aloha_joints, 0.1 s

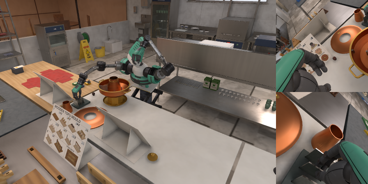R joints 117 34 -100 57 83 -58 27, 763 -244 78, 0 -1 -100, 100 0 0, 0, tips 15 39 125, 24 54 126, 6 54 126, -10 40 66, -22 39 60. L joints 151 48 -67 88 100 -115 38, 425 213 444, 0 -1 -100, -99 16 0, 24, tips 15 -27 125, 24 -66 125, 6 -66 125, -10 -40 66, -22 -39 60. Torso joints 131. Base. Camera 1607 1141 981, -69 -54 -48, -61 79 0
[2.634, 0.833, -1.170, 1.541, 1.741, -2.003, 0.661, 0.25, 0.015, -0.027, 0.125, 0.024, -0.066, 0.125, 0.006, -0.066, 0.125, -0.010, -0.040, 0.066, -0.022, -0.039, 0.060, 2.049, 0.585, -1.742, 0.997, 1.455, -1.021, 0.477, 0.00, 0.015, 0.039, 0.125, 0.024, 0.054, 0.126, 0.006, 0.054, 0.126, -0.010, 0.040, 0.066, -0.022, 0.039, 0.060, 0.131, 0.000, 0.000, 0.000]

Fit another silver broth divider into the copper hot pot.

[2.634, 0.833, -1.170, 1.541, 1.740, -2.003, 0.661, 0.25, 0.015, -0.027, 0.125, 0.024, -0.067, 0.125, 0.006, -0.066, 0.125, -0.010, -0.040, 0.066, -0.021, -0.039, 0.060, 2.049, 0.583, -1.742, 0.993, 1.456, -1.022, 0.475, 0.00, 0.016, 0.052, 0.120, 0.022, 0.049, 0.123, 0.006, 0.050, 0.123, -0.010, 0.041, 0.064, -0.021, 0.039, 0.058, 0.131, 0.000, 0.000, 0.000]
